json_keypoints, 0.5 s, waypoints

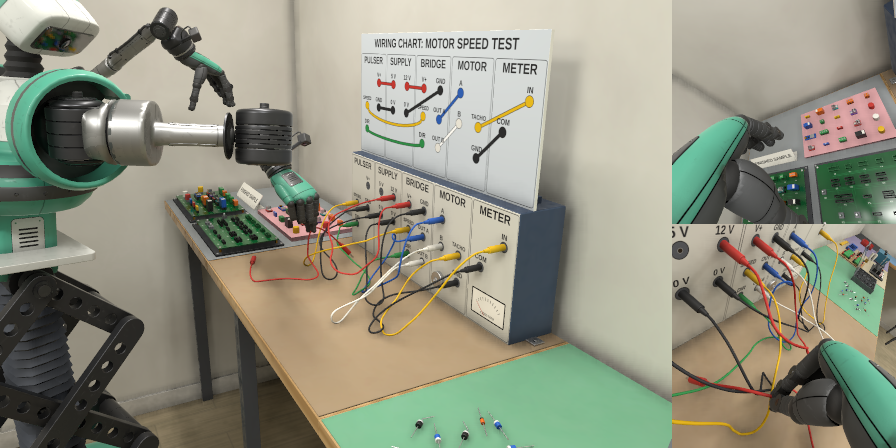R 498 -262 108, 17 -2 -98, -10 -99 0, 0, tips 17 42 126, 20 51 126, 6 45 63, -10 43 56, -22 42 51. L 512 113 353, 0 0 -100, -100 0 0, 96, tips 15 12 123, 21 -106 124, 4 -106 125, -13 -107 122, -28 -104 102. Base. Camera -320 -1164 510, 67 67 -31, 70 -71 -1
{"right": {"points": [477.6, -260.5, 225.7, 499.4, -252.5, 107.6, 497.4, -272.4, 107.6], "thumb": [16.7, 42.1, 125.6], "index": [20.4, 51.2, 125.9], "middle": [6.3, 44.8, 62.8], "ring": [-9.9, 42.9, 55.8], "little": [-21.7, 41.7, 50.8]}, "left": {"points": [511.6, 113.2, 473.3, 453.9, 112.8, 353.2, 569.9, 112.8, 353.4], "thumb": [15.1, 12.0, 123.1], "index": [21.1, -105.7, 124.2], "middle": [4.0, -106.2, 125.3], "ring": [-12.5, -106.9, 121.6], "little": [-28.1, -104.4, 102.2]}, "base": [0.0, 0.0, 0.000]}

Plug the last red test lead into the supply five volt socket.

{"right": {"points": [476.0, -260.2, 229.4, 497.7, -252.3, 111.2, 495.7, -272.2, 111.2], "thumb": [16.3, 59.7, 119.3], "index": [19.9, 34.2, 118.7], "middle": [6.3, 44.3, 63.1], "ring": [-10.2, 42.6, 56.0], "little": [-21.3, 41.7, 50.7]}, "left": {"points": [511.6, 113.3, 473.2, 453.9, 112.9, 353.0, 569.9, 112.8, 353.3]}}
